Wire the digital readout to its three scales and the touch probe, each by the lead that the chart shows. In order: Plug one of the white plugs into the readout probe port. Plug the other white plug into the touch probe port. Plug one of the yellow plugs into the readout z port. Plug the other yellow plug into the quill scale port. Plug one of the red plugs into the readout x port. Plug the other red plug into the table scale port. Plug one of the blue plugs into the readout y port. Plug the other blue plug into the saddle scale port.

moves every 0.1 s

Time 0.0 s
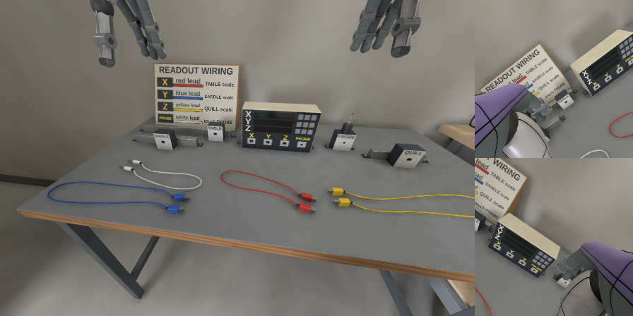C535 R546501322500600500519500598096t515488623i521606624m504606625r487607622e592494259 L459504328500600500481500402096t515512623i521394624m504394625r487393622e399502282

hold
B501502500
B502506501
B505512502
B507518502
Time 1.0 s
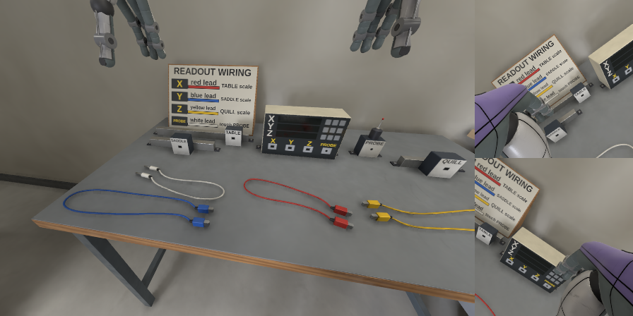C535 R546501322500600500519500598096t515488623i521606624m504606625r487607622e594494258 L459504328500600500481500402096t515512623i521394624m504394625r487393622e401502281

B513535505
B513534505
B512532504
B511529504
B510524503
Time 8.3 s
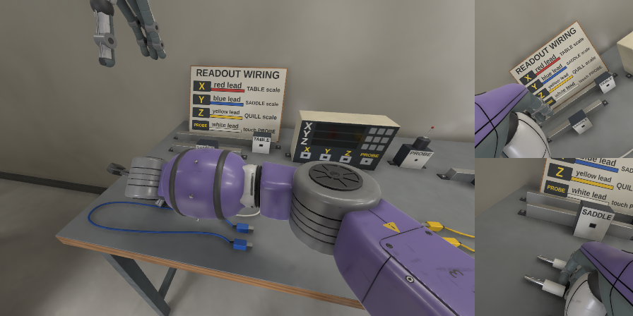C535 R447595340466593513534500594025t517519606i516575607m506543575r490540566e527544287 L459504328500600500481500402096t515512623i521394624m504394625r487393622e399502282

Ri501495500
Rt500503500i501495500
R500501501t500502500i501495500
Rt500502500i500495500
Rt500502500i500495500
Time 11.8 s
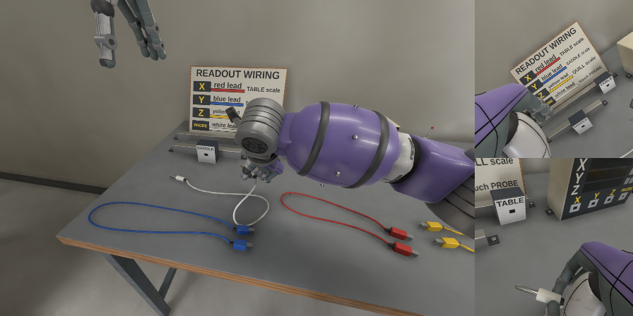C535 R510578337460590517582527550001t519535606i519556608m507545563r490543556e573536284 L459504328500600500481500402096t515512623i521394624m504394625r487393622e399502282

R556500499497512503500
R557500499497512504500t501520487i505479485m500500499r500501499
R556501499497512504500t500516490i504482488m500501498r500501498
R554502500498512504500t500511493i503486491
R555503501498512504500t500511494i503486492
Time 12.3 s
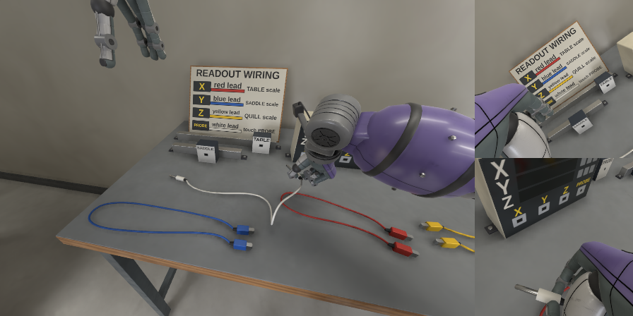C535 R541578337458588522589536528002t519535606i519557608m507546561r489544554e593538272 L459504328500600500481500402096t515512623i521394624m504394625r487393622e399502282

R555504501498512504500m500499501r500500501
R556504501498512504500
R555504501498513504500
R555505502498514505500
R554506504499514505500
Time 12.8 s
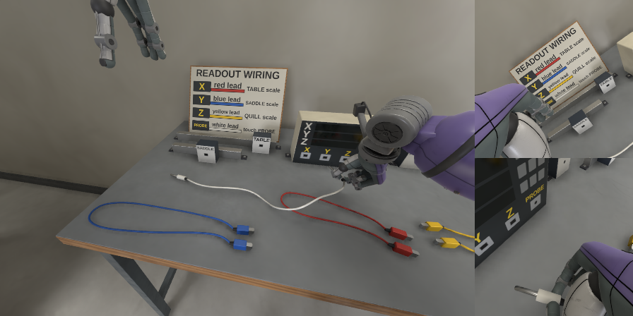C535 R571580338456585529589545505002t518534606i518556608m507545562r489544555e605539259 L459504328500600500481500402096t515512623i521394624m504394625r487393622e399502282

R555508505499515506500
R551508506500516506500
R548509507500517506500t501513492i504485490m500500501r500499500
R539509508500516506500t501516491i504482488
R530509509500513505500t502518488i505480485
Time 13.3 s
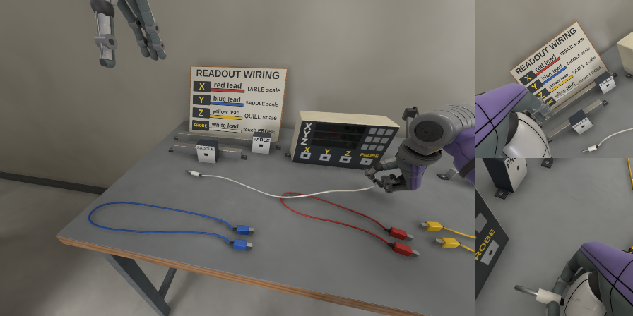C535 R596585342456580542581555479002t518534606i519556608m507545563r489543555e609541253 L459504328500600500481500402096t515512623i521394624m504394625r487393622e399502282

R523510512501509503500t502521486i505478483
R516510513501505501500t503523484i506476481
R509506509t502523485
Rt501519488i504480485m500500499r500501499
Rt501515491i504483489m500501498
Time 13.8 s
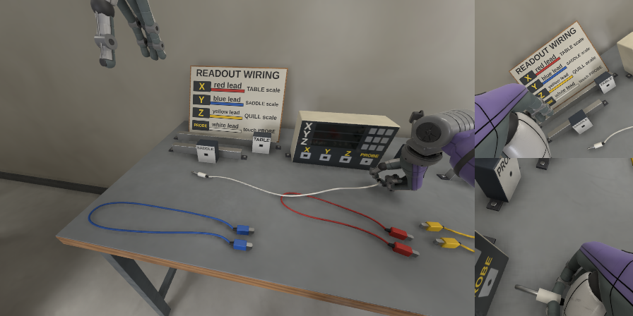C535 R602588346458579545578557474001t518535606i519556608m507545562r489544555e607542256 L459504328500600500481500402096t515512623i521394624m504394625r487393622e399502282

Rt500511494i503486492
hold
R500500503500499500500m500499501r500500501
R501499507500498500500
R501498509500497501500
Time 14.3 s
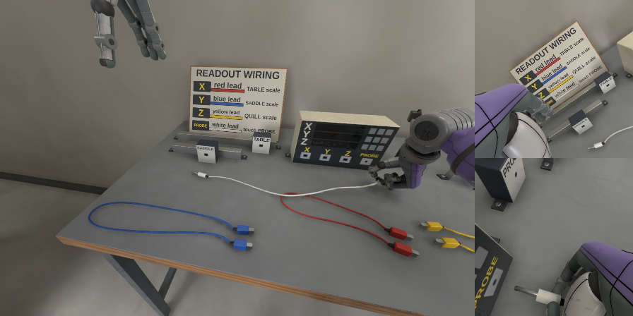C535 R602588348457579544579557476002t518534606i518556608m507545562r489544555e606542257 L459504328500600500481500402096t515512623i521394624m504394625r487393622e399502282

R501498510
R501499510500499500500
R501499509
R502499508
R502500508
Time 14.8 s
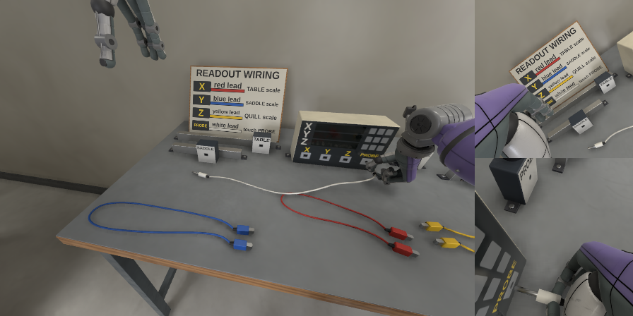C535 R603587353455578543579557477002t518534606i518556608m507545562r489544556e602541262 L459504328500600500481500402096t515512623i521394624m504394625r487393622e399502282

R501500508
R501500506
R501500504
hold
hold
hold
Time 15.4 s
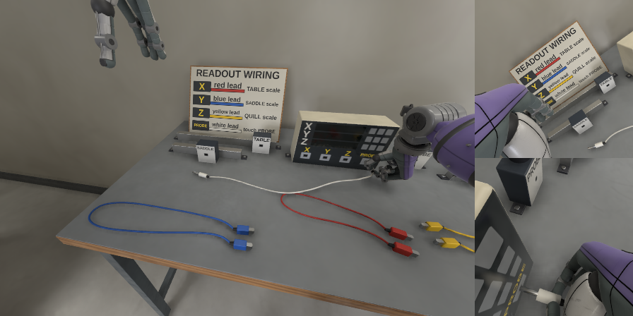C535 R604587355456578543579557477002t518534606i518556608m507545562r489544556e600541265 L459504328500600500481500402096t515512623i521394624m504394625r487393622e399502282

R501500503
R501500507
R501500508
R501499508t501513493i503484490r500499500
R501499509t502516491i504482488
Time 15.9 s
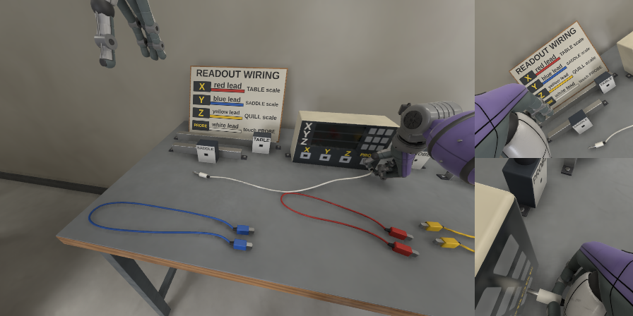C535 R604587358455578543579557477002t518534606i518556608m507545562r489544556e597540268 L459504328500600500481500402096t515512623i521394624m504394625r487393622e399502282

R500500509t502518489i505480485
R500499510t503521487i505478483
R500498512t504523485i506476481
R500498512t504525483i506474479
R500498511
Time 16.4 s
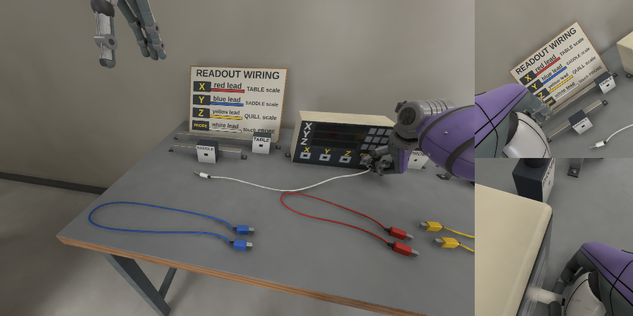C535 R605587362456579543579557477001t516535605i519556608m507545562r489543556e592539273 L459504328500600500481500402096t515512623i521394624m504394625r487393622e399502282

hold
Rt506524483
hold
hold
R500499503t503513493i503485491
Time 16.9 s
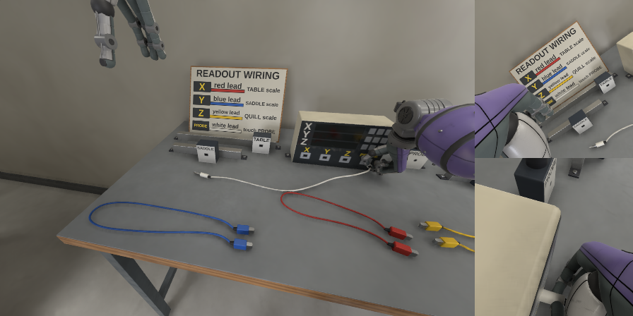C535 R605587363456579543579557476000t514536605i518557608m507545562r489543556e591538274 L459504328500600500481500402096t515512623i521394624m504394625r487393622e399502283

R500500501t500499500i500499500
R500500501i500500499
Rt500498499i500500499
R499500501t500498499i500500499
Rt500497500i500501500
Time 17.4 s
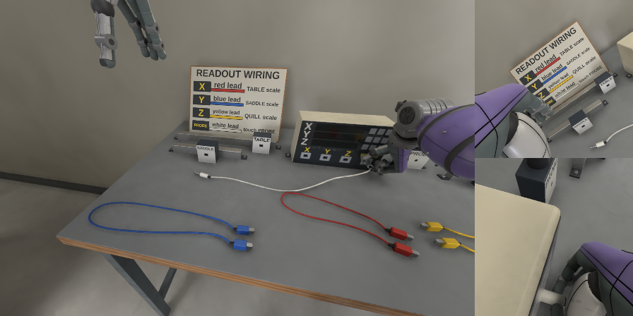C535 R605587362456578544579557477005t514533605i518560608m507545562r489543556e592539273 L459504328500600500481500402096t515512623i521394624m504394625r487393622e399502282

Rt501491501i499509499m500499504r500499504
R499500500t502492501i499510499m500498507r500499505
R499500497501503499500t502496501i499507499m500498508r500499505
R499501492502506499500t502500501i500501500m500499507r500499505
R499501489502508499500m500501505r501499505
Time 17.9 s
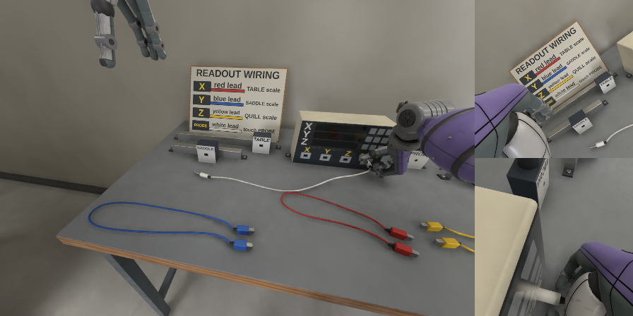C535 R605587360459578547578557474015t516526607i517568607m507543572r489541563e595540270 L459504328500600500481500402096t515512623i521394624m504394625r487393622e399502282

R499500489503509499500r501499504
R499501490503509498500
R499501492503508498500m500500501
R499500496502505499500
hold
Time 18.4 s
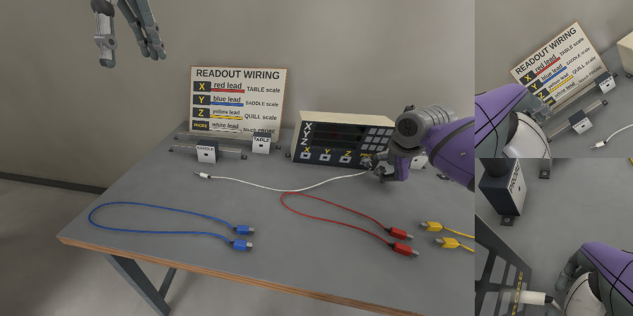C535 R604587357468576556576556466015t517526607i517568608m507544574r490540566e601541264 L459504328500600500481500402096t515512623i521394624m504394625r487393622e399502282

hold
Rt501499500i500501500
R500500499
R500499499t500499500
R503494496
R506487494
